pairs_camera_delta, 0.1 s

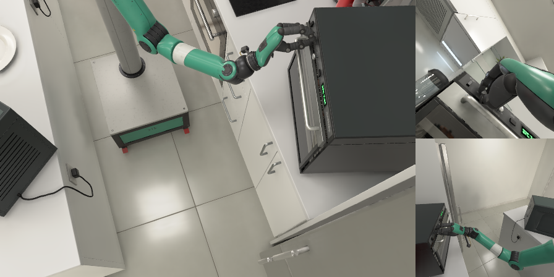R 317 -317 1197, 100 -3 2, 0 -55 -83, 6, tips 21 42 153, 34 68 155, 8 69 154. Camera 1380, 1 -34 -94

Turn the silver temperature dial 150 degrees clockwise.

position x=+1 y=-1 z=+0 rotation rx=+18.8 ry=+0.1 rz=+0.4 grip=-6 thumb thumb_x=+3 thumb_y=+25 thumb_z=-9 index index_x=-2 index_y=-11 index_z=-4 middle middle_x=-1 middle_y=-11 middle_z=-5
